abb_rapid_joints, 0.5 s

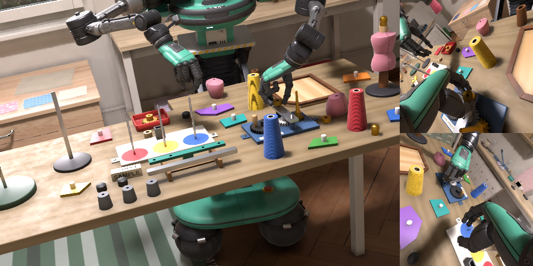R joints 75 58 -64 108 80 -62 2, 516 -134 141, 0 0 -100, 71 71 0, 30, tips 15 24 125, 24 69 125, 6 69 126, -10 40 66, -22 39 60. L joints 87 18 -80 41 115 -91 -98, 572 114 67, 0 -2 -100, 49 87 -2, 21, tips 18 -29 124, 24 -66 125, 6 -65 125, -10 -43 56, -22 -42 51. Torso joints 224. Camera 2001 -187 671, -91 4 -42, 11 98 -14
T_ROB_R: MoveAbsJ [75.0,57.8,-64.4,108.1,79.5,-61.7,2.2], vmax, fine, tool0;
T_ROB_R: g_MoveTo 29.9;
T_ROB_R: Set_thumb [15.4,24.4,124.8];
T_ROB_R: Set_index [23.6,69.3,124.9];
T_ROB_R: Set_middle [5.9,69.1,125.8];
T_ROB_R: Set_ring [-9.9,40.3,66.1];
T_ROB_R: Set_little [-21.7,39.0,59.8];
T_ROB_L: MoveAbsJ [86.6,18.0,-80.0,41.1,115.0,-90.7,-97.6], vmax, fine, tool0;
T_ROB_L: g_MoveTo 21.4;
T_ROB_L: Set_thumb [17.7,-29.0,124.4];
T_ROB_L: Set_index [23.8,-65.6,125.1];
T_ROB_L: Set_middle [5.7,-65.2,125.3];
T_ROB_L: Set_ring [-10.1,-43.3,55.7];
T_ROB_L: Set_little [-21.8,-41.6,51.0];
Set_torso [224.0];

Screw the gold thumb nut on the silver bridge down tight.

T_ROB_R: MoveAbsJ [74.9,57.8,-64.4,107.9,79.8,-61.6,1.9], vmax, fine, tool0;
T_ROB_R: g_MoveTo 30.1;
T_ROB_R: Set_thumb [15.1,23.9,124.3];
T_ROB_R: Set_middle [6.0,69.0,125.8];
T_ROB_R: Set_ring [-9.9,40.3,65.6];
T_ROB_R: Set_little [-21.5,39.0,59.9];
T_ROB_L: MoveAbsJ [88.4,9.1,-80.9,27.0,113.1,-98.6,-110.4], vmax, fine, tool0;
T_ROB_L: g_MoveTo 6.4;
T_ROB_L: Set_thumb [13.0,-42.3,120.3];
T_ROB_L: Set_index [22.9,-58.9,123.2];
T_ROB_L: Set_middle [5.7,-58.5,122.4];
T_ROB_L: Set_ring [-10.2,-43.6,55.4];
T_ROB_L: Set_little [-21.0,-40.9,51.3];
